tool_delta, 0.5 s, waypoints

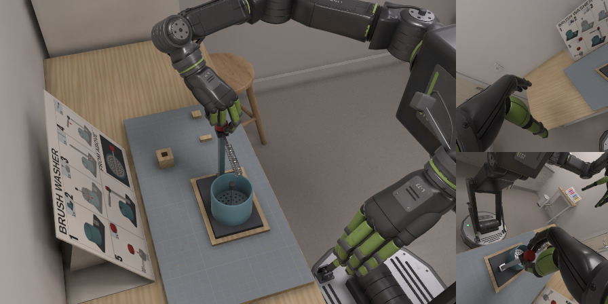R -11 751 760, 3 100 -3, 81 -4 -59, 26, tips 15 27 125, 24 68 125, 6 67 125, -10 40 66, -21 40 59. L 220 610 374, 0 100 0, 93 0 38, 96, tips 15 12 123, 21 -106 124, 4 -106 125, -13 -107 122, -28 -104 102. Camera 1010, 0 75 67, 100 0 0

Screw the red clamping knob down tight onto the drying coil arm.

R500500501500501488481t501515496i500493499m500492498r500500498l500500499 L500500500500500500500
